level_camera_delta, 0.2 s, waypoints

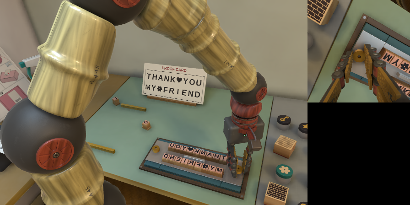R 181 630 528, 0 100 0, -100 0 -10, 23. Base. Camera 675, -7 57 82, 99 11 0

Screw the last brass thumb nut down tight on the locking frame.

R500500499499564499492 B500500500
